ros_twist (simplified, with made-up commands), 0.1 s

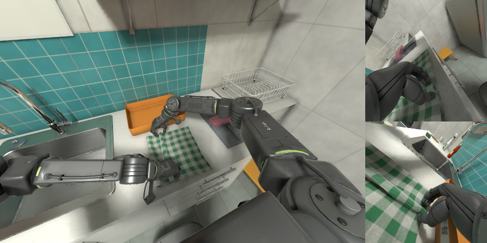R 569 -87 22, 0 1 -100, 16 99 1, 26, tips 12 20 104, 20 58 105, 5 59 105, -8 34 54, -18 34 47. L 323 -68 23, 0 -3 -100, -16 99 -3, 25, tips 13 -20 104, 21 -57 105, 5 -58 105, -8 -34 55, -18 -33 49. Base. Camera 130 -33 538, 65 -28 -70, -39 -92 0

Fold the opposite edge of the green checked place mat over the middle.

right_twist: {linear: {x: 0.000, y: 0.000, z: 0.000}, angular: {x: 0.00, y: 0.00, z: 0.00}}
right_gripper: {position: 0.027}
right_thumb: {thumb_x: 0.000, thumb_y: 0.000, thumb_z: 0.000}
right_index: {index_x: 0.000, index_y: 0.000, index_z: 0.000}
right_middle: {middle_x: 0.000, middle_y: -0.010, middle_z: -0.001}
right_ring: {ring_x: 0.000, ring_y: 0.000, ring_z: 0.000}
right_little: {little_x: 0.000, little_y: 0.000, little_z: 0.000}
left_twist: {linear: {x: 0.000, y: 0.000, z: 0.000}, angular: {x: 0.00, y: 0.00, z: 0.00}}
left_gripper: {position: 0.028}
left_thumb: {thumb_x: 0.000, thumb_y: 0.000, thumb_z: 0.000}
left_index: {index_x: 0.000, index_y: 0.000, index_z: 0.000}
left_middle: {middle_x: 0.000, middle_y: 0.000, middle_z: 0.000}
left_ring: {ring_x: 0.000, ring_y: 0.000, ring_z: 0.000}
left_little: {little_x: 0.000, little_y: 0.000, little_z: 0.000}
cmd_vel: {linear: {x: 0.000, y: 0.000}, angular: {z: 0.00}}
